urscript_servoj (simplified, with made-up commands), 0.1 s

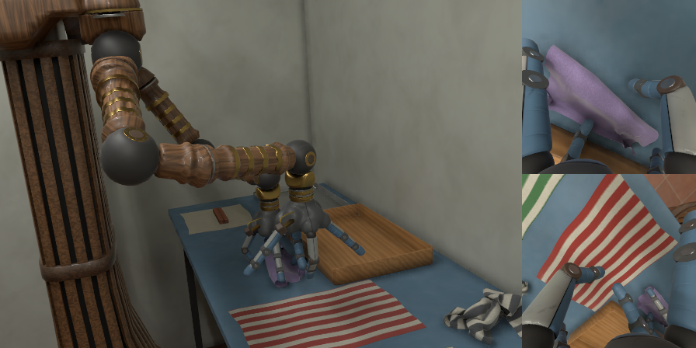R joints 95 69 -112 116 61 -81 -63, 462 -507 148, 0 0 -100, 0 100 0, 28, tips 0 -24 179, 146 0 158, 0 23 179, -146 0 157. L joints 4 30 -76 87 29 -94 66, 463 -176 20, 0 0 -100, -99 12 0, 101, tips 0 61 179, 143 0 160, 0 -60 179, -146 0 158. Torso joints 512. Base. Camera 98 -1669 725, 22 94 -26, 97 -25 -8
right: servoj([1.6620, 1.2086, -1.9492, 2.0224, 1.0729, -1.4102, -1.0983])
right: rq_move(219)
right: set_thumb([0.000, -0.024, 0.179])
right: set_index([0.146, 0.000, 0.158])
right: set_middle([0.000, 0.023, 0.179])
right: set_ring([-0.146, 0.000, 0.157])
left: servoj([0.0641, 0.5294, -1.3268, 1.5179, 0.5080, -1.6466, 1.1469])
left: rq_move(123)
left: set_thumb([0.000, 0.061, 0.179])
left: set_index([0.143, 0.000, 0.160])
left: set_middle([0.000, -0.060, 0.179])
left: set_ring([-0.146, 0.000, 0.158])
set_torso([0.512])
set_base([0.000, 0.000, 0.0000])

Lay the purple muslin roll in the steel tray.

right: set_thumb([0.000, -0.025, 0.179])
left: servoj([0.0628, 0.5316, -1.3243, 1.5146, 0.5097, -1.6447, 1.1443])
left: rq_move(119)
left: set_thumb([0.000, 0.062, 0.179])
left: set_index([0.146, 0.000, 0.157])
left: set_middle([0.000, -0.062, 0.179])
